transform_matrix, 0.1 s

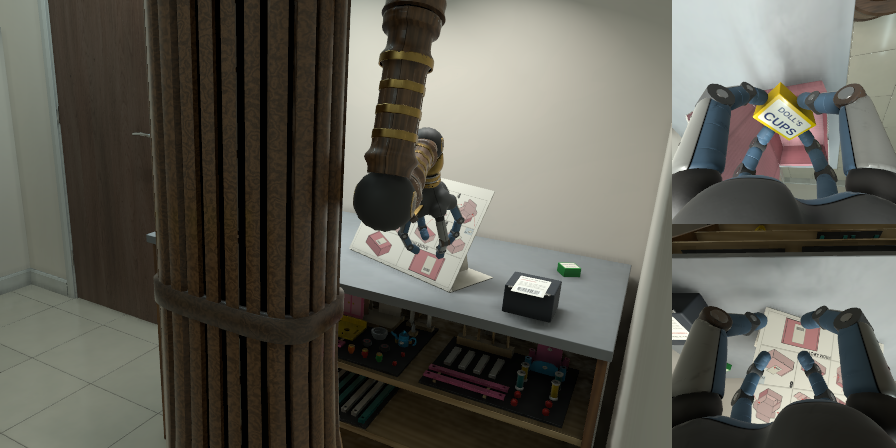R 427 -180 964, 31 -2 -95, 68 71 20, 71, tips 0 -46 179, 45 0 179, 0 45 179, -45 0 179. L 484 414 975, 14 -1 -99, -81 -57 -11, 54, tips 0 39 177, 44 0 178, 0 -35 175, -45 0 178. Base. Camera -959 -662 1447, 84 47 -29, 50 -87 4
right matrix: -0.669 0.678 0.306 0.427 0.707 0.707 -0.023 -0.180 -0.232 0.201 -0.952 0.964; gripper: 0.071; thumb: 0.000 -0.046 0.179; index: 0.045 0.000 0.179; middle: 0.000 0.045 0.179; ring: -0.045 0.000 0.179
left matrix: 0.565 -0.813 0.142 0.484 -0.820 -0.572 -0.009 0.414 0.088 -0.111 -0.990 0.975; gripper: 0.054; thumb: 0.000 0.039 0.177; index: 0.044 0.000 0.178; middle: 0.000 -0.035 0.175; ring: -0.045 0.000 0.178
base: 0.000 0.000 0.000

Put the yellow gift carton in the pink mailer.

right matrix: -0.668 0.678 0.306 0.427 0.707 0.707 -0.023 -0.180 -0.232 0.201 -0.952 0.964; gripper: 0.072; index: 0.046 0.000 0.179; middle: 0.000 0.046 0.179
left matrix: 0.690 -0.715 0.115 0.486 -0.720 -0.694 0.002 0.470 0.078 -0.085 -0.993 0.954; gripper: 0.053; thumb: 0.000 0.038 0.177; index: 0.034 0.000 0.175; middle: 0.000 -0.034 0.175; ring: -0.035 0.000 0.175
